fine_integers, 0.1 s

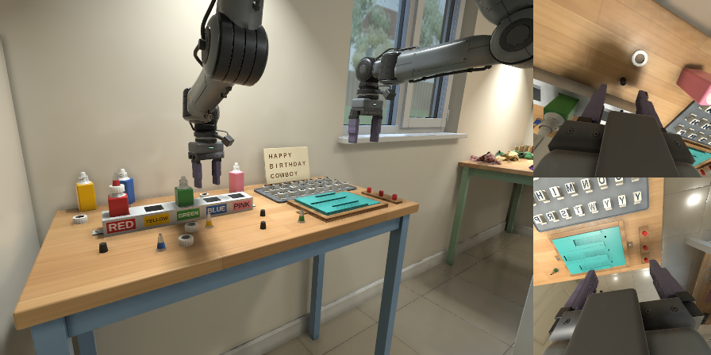R 219 -250 205, 0 0 -100, 0 -100 0, 94. L 413 211 70, 0 0 -100, 23 -97 -1, 54. Base. Camera -357 476 269, 83 -51 -22, -52 -85 2
21943,-24970,20534,31411,1,10,9400,41336,21123,7046,-31149,-3661,47,5392,0,0,0

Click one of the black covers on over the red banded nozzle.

21934,-24964,20531,31417,0,1,9400,41458,21011,4959,-31182,-3961,-6,5392,-8,-1,0
